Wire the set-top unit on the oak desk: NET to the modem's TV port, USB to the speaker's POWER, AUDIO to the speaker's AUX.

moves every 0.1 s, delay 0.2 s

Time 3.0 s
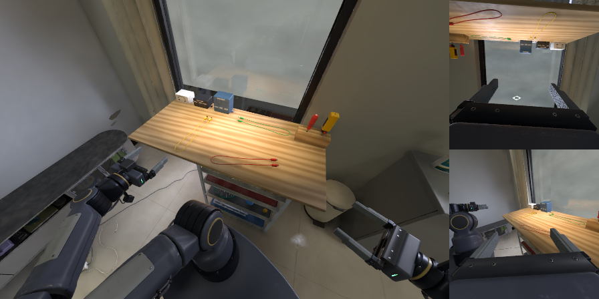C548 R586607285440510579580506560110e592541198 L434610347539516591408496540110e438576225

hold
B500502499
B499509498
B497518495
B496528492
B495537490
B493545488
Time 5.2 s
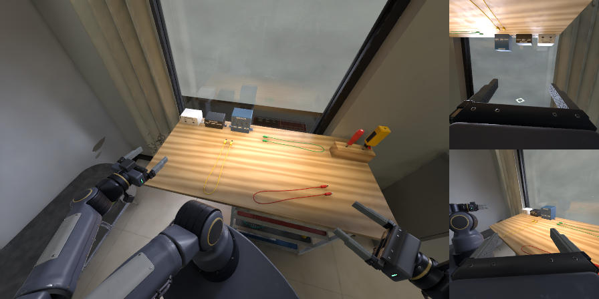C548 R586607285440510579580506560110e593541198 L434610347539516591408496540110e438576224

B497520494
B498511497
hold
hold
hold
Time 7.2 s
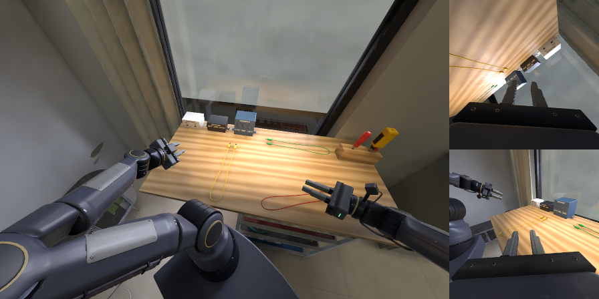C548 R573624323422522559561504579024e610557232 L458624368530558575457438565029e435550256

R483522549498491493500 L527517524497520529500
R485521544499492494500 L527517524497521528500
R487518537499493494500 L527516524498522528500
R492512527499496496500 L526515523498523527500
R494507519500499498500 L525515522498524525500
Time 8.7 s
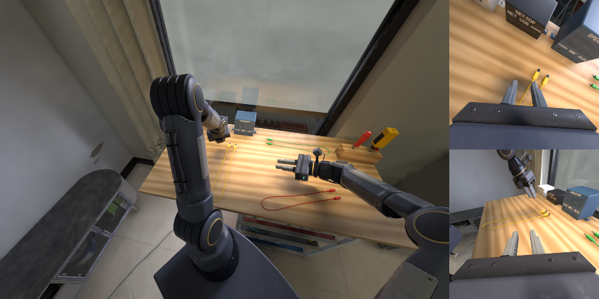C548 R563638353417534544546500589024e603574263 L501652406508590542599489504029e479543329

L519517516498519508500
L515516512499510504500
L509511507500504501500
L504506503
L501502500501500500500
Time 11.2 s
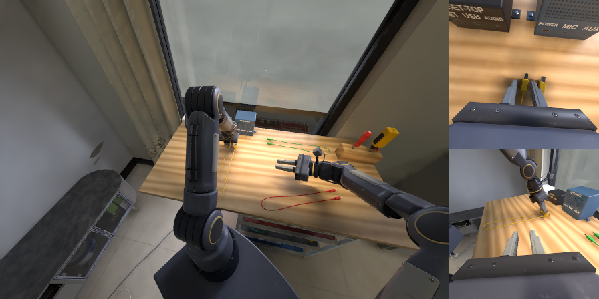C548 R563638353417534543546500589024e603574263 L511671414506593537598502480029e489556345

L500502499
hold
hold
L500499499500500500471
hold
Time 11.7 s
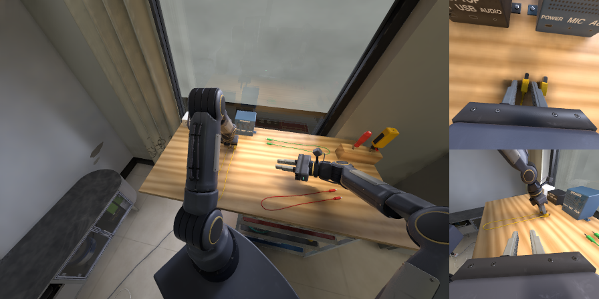C548 R563638353417534543546500589024e603574263 L511673414505593537598502481029e490557345

hold
hold
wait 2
L500498499
L500495499
L500491499
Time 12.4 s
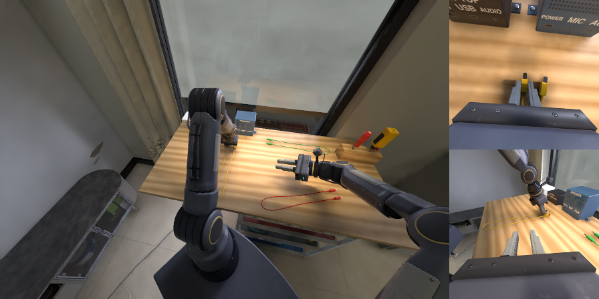C548 R563638353417534543546500589024e603574263 L511673414505593537598502481013e490557345

L500487498
L500486498
L500490499
hold
hold
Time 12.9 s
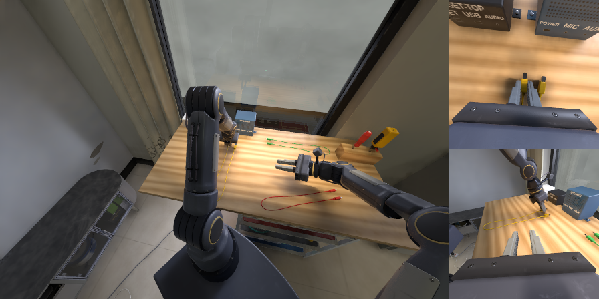C548 R563638353417534543546500589024e603574263 L511668414506593537598502481013e489555343

hold
R499499499 L500496498500501500500
R498500500 L501492497500504500500
R496500501 L503486492497513500500
R495501501 L506483486494522500500
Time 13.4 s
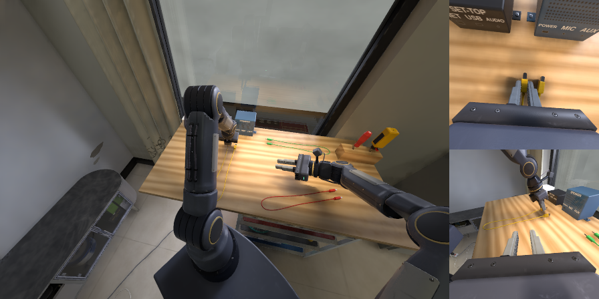C548 R562638353417534543546500589024e603574263 L511666413507593536597502476013e487554342

R493502502 L508481480493529498500
R491503504 L511482475493534497500
R488504505 L513484471494537495500
R486505506 L514486468496538494500
R484506508 L514488467497538492500
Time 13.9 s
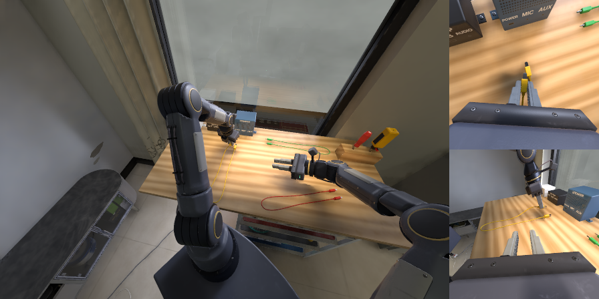C548 R558640356417534543546500589024e601576265 L515658403524595518573495432013e471552339

R482506509 L515489467498537491500
R482506509 L515490467500537489500e477510501
R483506508 L515491467501536487500
R484506507 L515492467502535485500
R486505506 L516493468503533484500
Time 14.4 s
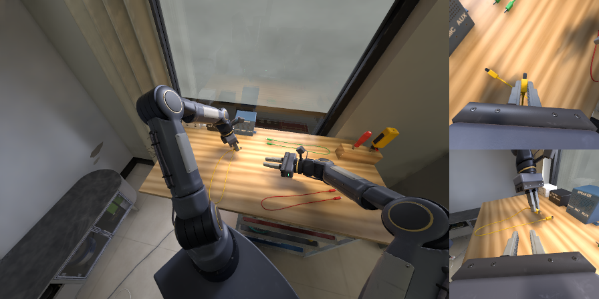C548 R548644361417534543546500589024e598579270 L524652385547588490505486401013e458555338

R489504504 L516495470504531483500
R491502503 L515496473505528484500
R494501502 L513497478504520487500
R495501502 L512498483503513491500
R491503503 L508500489
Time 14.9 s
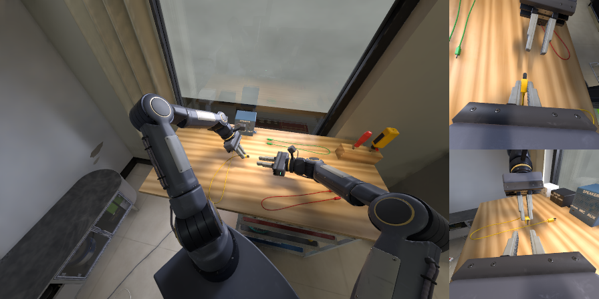C548 R544646364417534543546500589024e595581273 L531650371559575470457498410013e451563341

R486505506 L505500494501502499500
R484505506
R486504505
R491503503
R495502502500500500476
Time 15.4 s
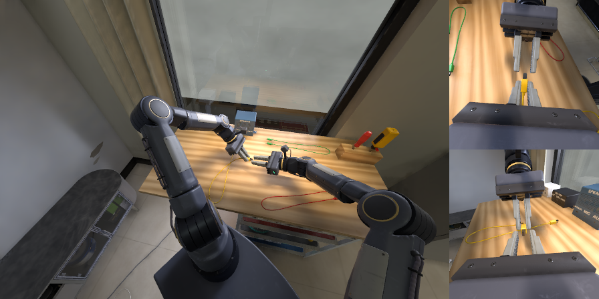C548 R537648367417534543546500589024e592584277 L533650369560574469454500411013e450564342

R497500500
hold
hold
hold
hold
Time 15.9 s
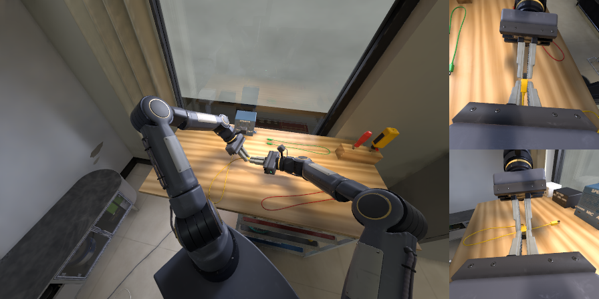C548 R536649368417534543546501589007e591584277 L533650369560574469454500411013e450564342

L500500498500500500516
hold
hold
hold
R500499499498501502500
R500500499482508509500 L500499499500500499500
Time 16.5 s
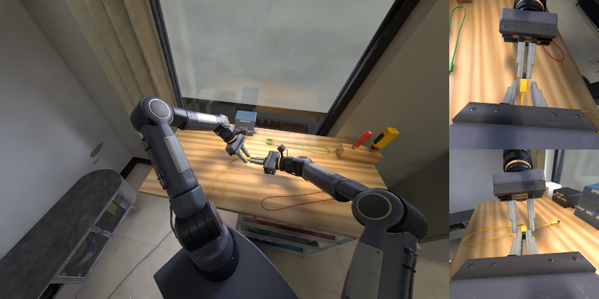C548 R536649368417534543546501589007e591584277 L533650369560574469454500411029e450564342

R500500499465514517500 L500499499499500498500
R500499498457518522500 L500500499
R500499499456518522500 L501500499499500499500
R500499498455518523500 L501500498500500498500
R500499499456518522500 L500500498500500498500
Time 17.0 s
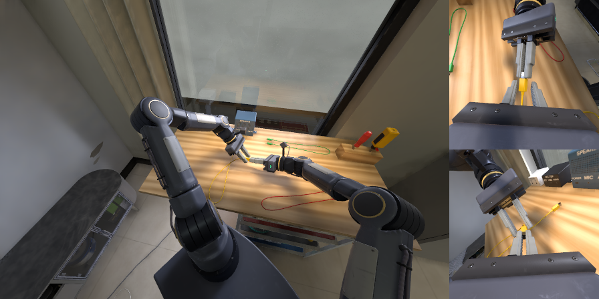C548 R536649368417534543555561557007e588583279 L533651369561572468454500411029e449565343

R500499499456519522500 L500500498499500499500
R500499499458517521500e488496503 L501500498499500499471
R500499498473511514500
L500499499
hold
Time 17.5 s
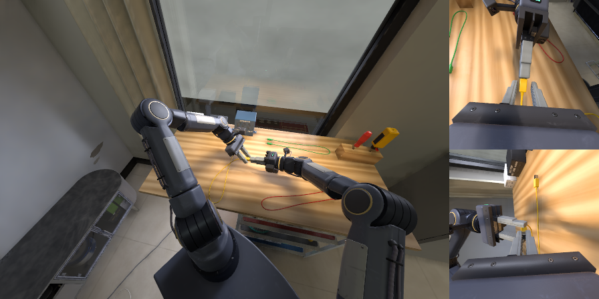C548 R536649368417534543530594484007e583581280 L534651369563570467454500411026e449567343

R500499499500500500500
hold
R501500500500501500517
hold
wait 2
R500499499
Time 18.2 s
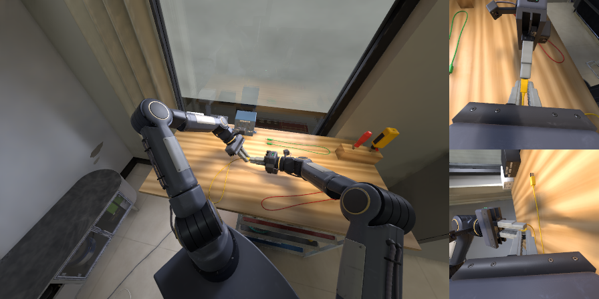C548 R536649368417534543530594484010e583581280 L534651369563570467454500411014e449567344

hold
hold
hold
R506497496 L498500500
R511495493 L497500501
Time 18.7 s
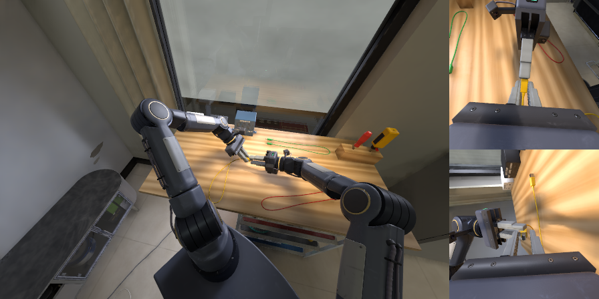C548 R536649368417534544530594484024e583581280 L534651369563570467454500411014e449567343

R513494492 L496499502
R511494493502499499500 L495498505500498501500
R514493492509496495500 L491498512499495503500
R517492490518492491500 L485498519498490507500
R518492489525489488500 L478500525497484511500
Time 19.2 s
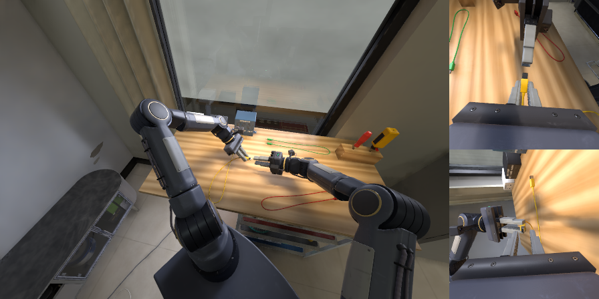C548 R543646364417534544535593493024e587578277 L530651373562572469458497409014e448566343

R517492489529488485500 L472502531496478514500
R517492490531488484500 L467503534496473515500
R516492491531487484500 L464504535497471514500
R516492491531487485500 L464505536498471513500
R516493490531487485500 L464507535498470512500
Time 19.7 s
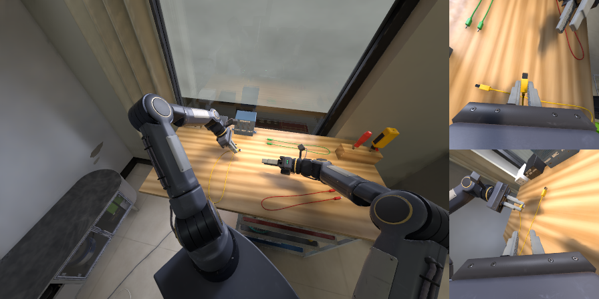C548 R551643360417535544553573544024e594576271 L516653389553584488499486401014e452560340

R517493490532487484500 L463507536499468511500
R516492490530488485500 L463507535500469510500
R515493491528488486500 L464508536501469508500
R514494492525489487500 L465510536502468507500
R510495494518493491500 L465511536504467506500
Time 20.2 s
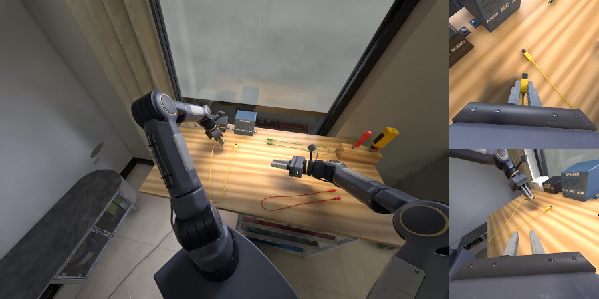C548 R560639355417534544552521583024e601575265 L497657409537592512554489417014e456558340

R506496495511496495500 L467511536505468504500
R503498497 L469512537506469503500
L474513535506471502500
R500499499 L480513532506474500500
L486512527506480500500
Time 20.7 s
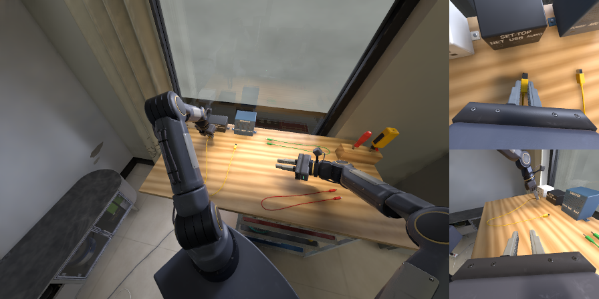C548 R563638354417534544547500588024e603575263 L479665431515592536593499464014e462562346

L493508520504489500500
L498506515502495500500
L500503509
L501501504
L500499501
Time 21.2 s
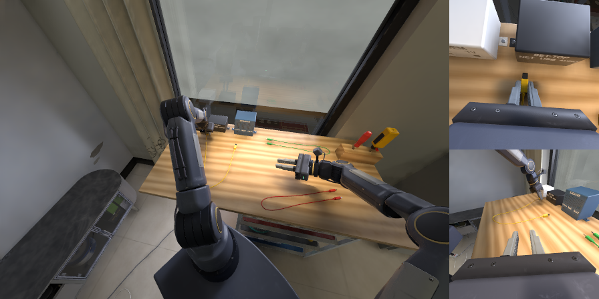C548 R563638354417534544547501588024e603575263 L477669440509590542598500478014e467568352

hold
hold
hold
L502498502
L503498506
L503498507
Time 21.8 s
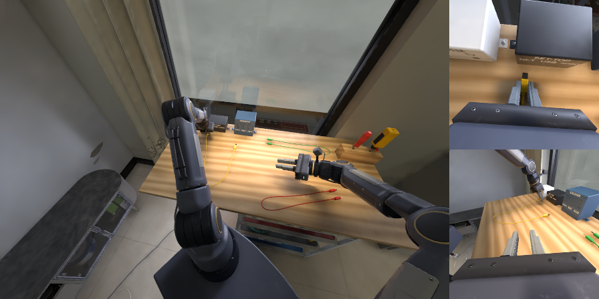C548 R563638354417534544547501588024e603575263 L477669441510590542598500478014e467569353

L502499506
L501499505
L501499504
L501498503
L501498503
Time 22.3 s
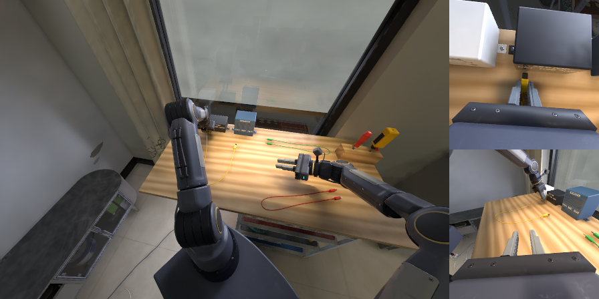C548 R563638354417534544547501588024e603575263 L478669445510590542598500478014e468572355

L501498503
L501498503
L501499504
L501499505
L502498506
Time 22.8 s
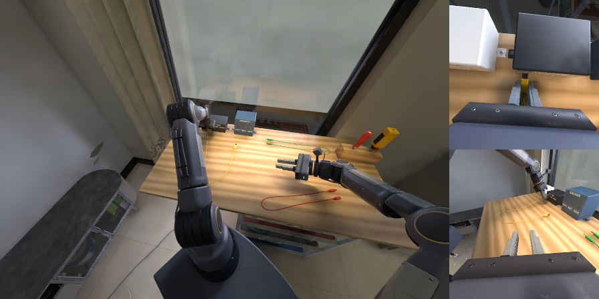C548 R563638354417534544547501588024e603575263 L479669447509590542598500478014e469574356

L502498507
L502498508
L502498509
hold
hold
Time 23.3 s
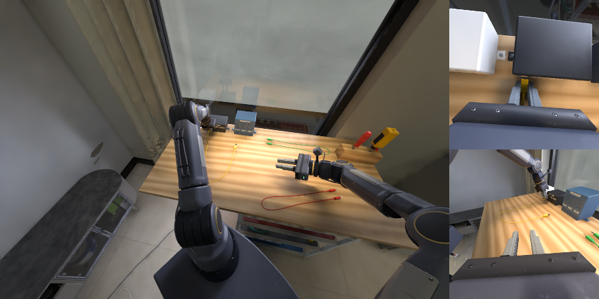C548 R563638354417534544547501588024e603575263 L479669450509591541598500478014e470576358

L501498503
L501498501
L500498499
L500498498
R500499498 L500498497
hold
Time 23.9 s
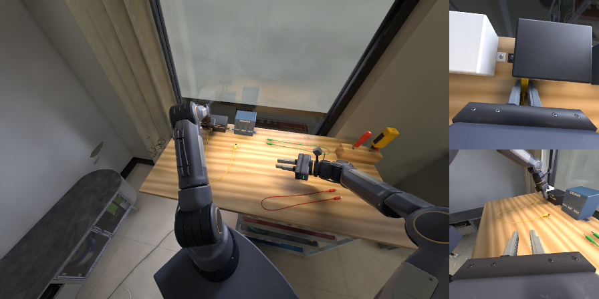C548 R563638354417534544547501588024e603575263 L479669449509590542598500478014e470575357

hold
L500498498500500500515
hold
hold
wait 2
L500498498
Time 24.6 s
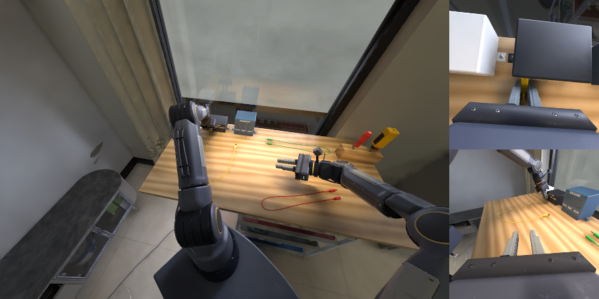C548 R563638354417534544547501588024e603575262 L479669449509590542598500478025e470575357

hold
L500496498
L499492497
L498487493
L498484490
L498486490
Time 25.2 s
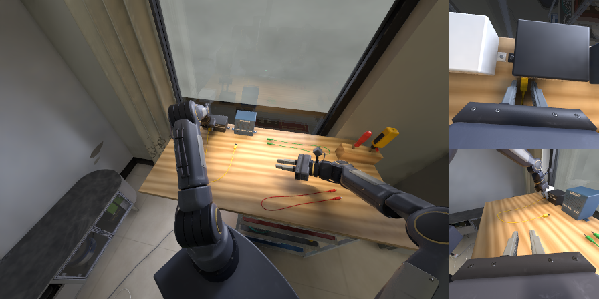C548 R563638354417534544547501588024e603575263 L479667448509590542598500478029e469573355

L500489490
L505488484499501500500
L511483477
L523482469499501500500e506474481
L535483463498501500500e511472480
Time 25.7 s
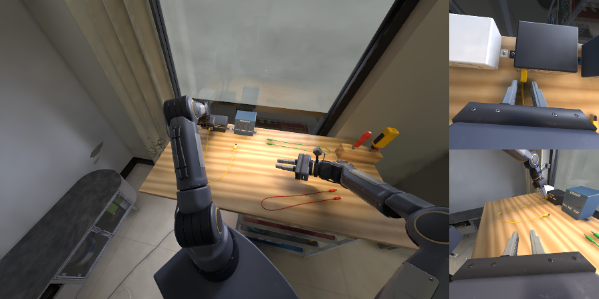C548 R563638354417534544547501588024e603575263 L480659441510590542597500478029e469564350

L543488463498502500500
L547493465498502501500
L550498467
L548502470498501500500
L544506473498502500500
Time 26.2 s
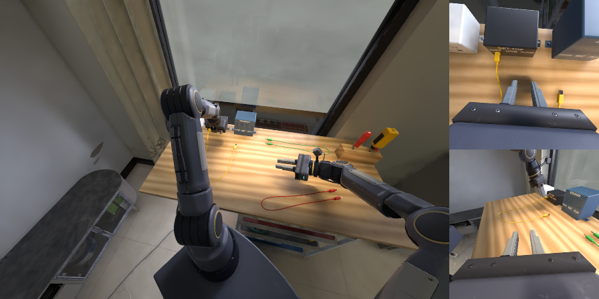C548 R563638354417534544547501588024e603575263 L502655422510592539597500475029e478552340

L538509477
L528511484499501500500
L518512490
L509510494
L503506497
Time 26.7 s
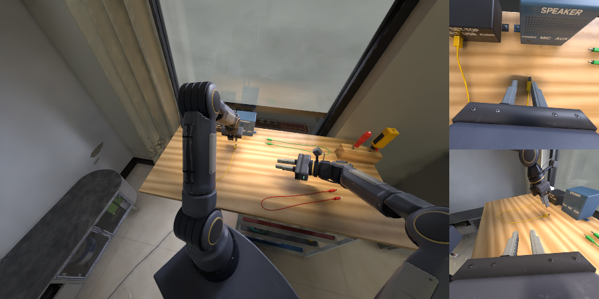C548 R563638354417534544547501588024e603575263 L519659413510592537596500473029e489551340

hold
hold
hold
L500501498
L500505498500499500500
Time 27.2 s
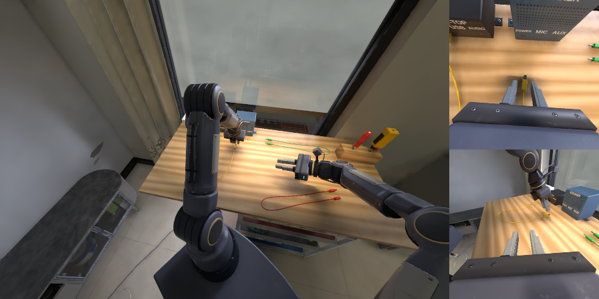C548 R563638354417534544547501588024e603575263 L520662412511592537596500473029e490552340

L500511498500497500500
L500516498500496500500
L499517497500496500500
L499516498500497500500
L500512499
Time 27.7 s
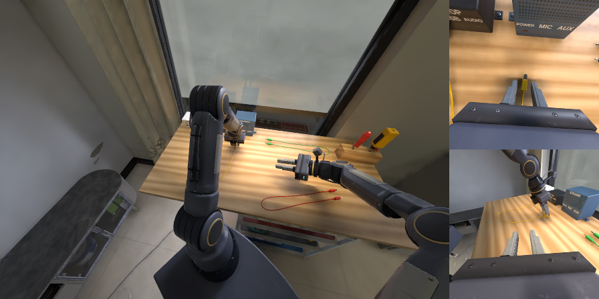C548 R563638354417534544547501588024e603575263 L520669411509593537598500478029e494555342

L500508499
L500505499
L500502499
L500500499
hold
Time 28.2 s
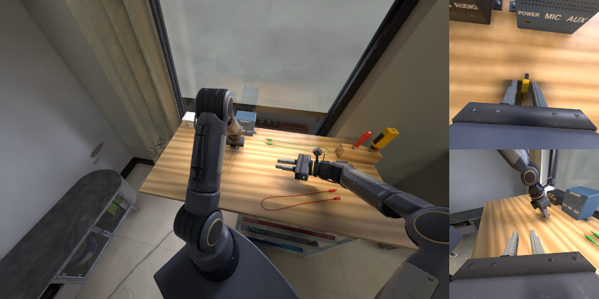C548 R563638354417534544547501588024e603575263 L520673411508593537598500479029e496557345

L500499498500500500471
hold
hold
hold
hold
hold
